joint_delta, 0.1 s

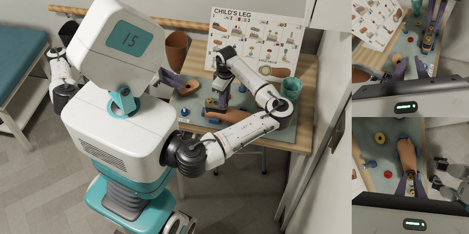R joints 90 34 -89 96 -90 91 153, 477 -147 119, 0 -1 -100, -100 3 0, 22. L joints 67 53 -74 128 -122 55 27, 461 58 146, 45 -54 -71, -77 -64 0, 32. Torso joints 373. Base. Camera -400 -527 1285, 49 35 -80, 51 -86 -7

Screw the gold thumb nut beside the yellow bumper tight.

R500499500499500500499515 B500500500
